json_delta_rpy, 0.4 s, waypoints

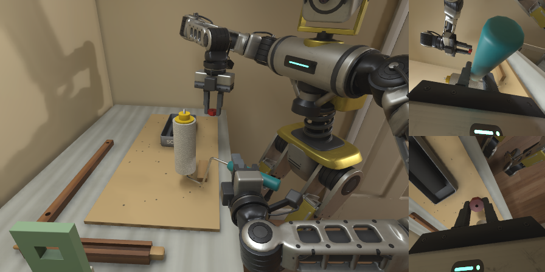R 324 -104 176, 0 0 -100, -72 70 0, 29. L 376 134 141, -34 -94 1, -1 0 -100, 25. Base. Camera 622 490 448, -37 -80 -48, -92 40 4

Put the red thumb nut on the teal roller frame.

{"right": {"position": {"x": 21.1, "y": 18.1, "z": 82.4}, "rotation": {"roll": -0.1, "pitch": 0.3, "yaw": -1.8}, "grip": 0.00}, "left": {"position": {"x": -0.1, "y": 0.2, "z": 0.3}, "rotation": {"roll": -0.5, "pitch": -0.3, "yaw": 0.0}, "grip": 0.00}, "base": {"forward": -0.2, "left": 0.0, "turn_left": 0.0}}
